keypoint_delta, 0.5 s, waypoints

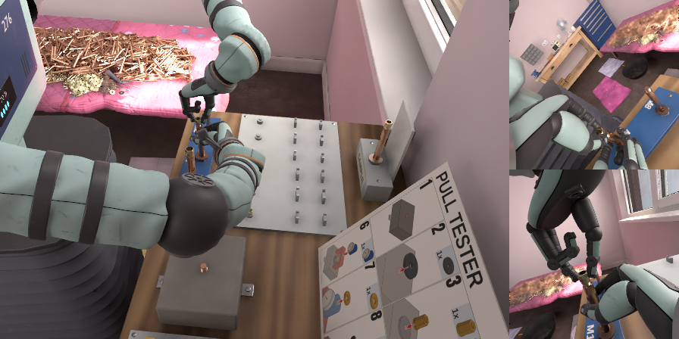R -103 598 669, -80 46 40, 45 0 89, 1, tips 12 29 104, 13 50 105, 5 36 62. L -96 546 664, 0 100 -1, 98 0 -18, 2, tips 13 -29 104, 13 -51 105, 6 -37 55. Base. Camera 668, 3 72 69, 100 -4 0

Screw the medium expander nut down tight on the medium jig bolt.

R500500500502500503498501495t501500500i500500500m500500501 L499500500485499488518499513t501488496i502511496m500500498 B500500500
